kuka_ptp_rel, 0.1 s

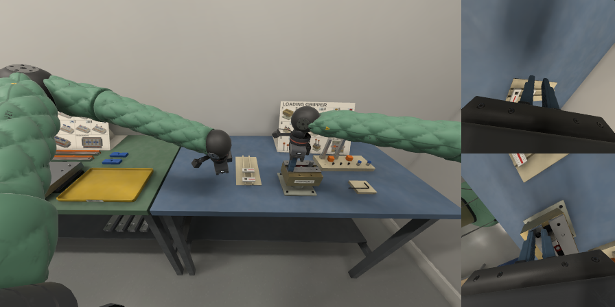R joints 96 43 -95 117 -87 87 166, 678 -113 127, 0 0 -100, 100 -4 0, 14. L joints 112 48 -117 137 62 -79 -153, 627 174 114, 49 11 -87, 79 38 49, 15. Torso joints 619. Base. Camera 148 20 544, 79 19 -58, 23 -97 0

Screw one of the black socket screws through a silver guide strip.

R: PTP_REL {A1 -0.02, A2 0.00, A3 0.05, A4 -0.01, A5 0.04, A6 0.06, A7 -1.01}
